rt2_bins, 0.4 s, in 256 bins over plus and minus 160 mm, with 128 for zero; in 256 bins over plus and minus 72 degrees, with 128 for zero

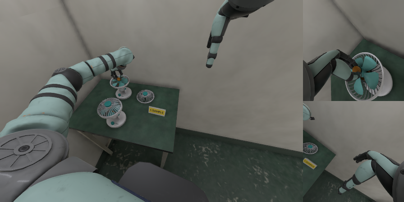R 405 -2 467, 0 0 -100, 100 0 0, 81, tips 13 -10 103, 18 89 104, 3 90 105. L 561 468 151, 0 0 -100, 10 -100 0, 18, tips 13 -24 105, 18 -54 106, 3 -55 106. Base. Camera 118 32 594, 58 26 -77, 37 -93 -4

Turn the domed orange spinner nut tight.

0 128 128 128 128 128 128 0 128 128 128 128 128 128 128 128 128 128 128 127 128 128 96 251 128 126 128 128 129 128 128 130 127 128 128 128
